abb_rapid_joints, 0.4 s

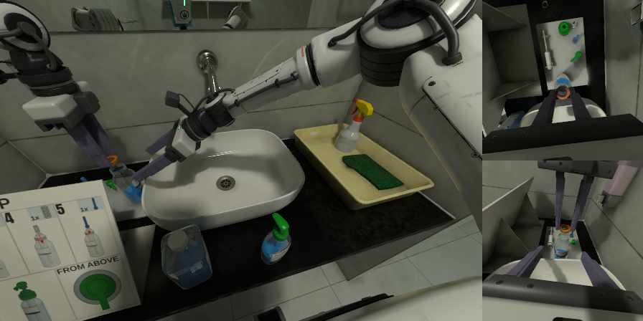R joints 118 7 -135 82 29 26 -96, 534 147 160, 12 84 -53, 99 -14 0, 96. L joints 120 32 -114 73 -64 90 -54, 545 231 188, 0 0 -100, 100 0 0, 35. Torso joints 241. Base. Camera 151 -22 460, 72 -19 -67, -26 -97 0
T_ROB_R: MoveAbsJ [118.1,7.3,-135.5,82.2,29.1,25.8,-95.9], vmax, fine, tool0;
T_ROB_R: g_MoveTo 96.3;
T_ROB_L: MoveAbsJ [119.6,32.3,-114.4,73.2,-64.3,90.4,-54.4], vmax, fine, tool0;
T_ROB_L: g_MoveTo 34.7;
Set_torso [241.2];
Set_base [0.0,0.0,0.0];

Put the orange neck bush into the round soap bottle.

T_ROB_L: MoveAbsJ [118.0,32.3,-114.7,74.7,-65.2,88.2,-53.2], vmax, fine, tool0;
T_ROB_L: g_MoveTo 24.8;
Set_base [-0.2,0.0,0.0];
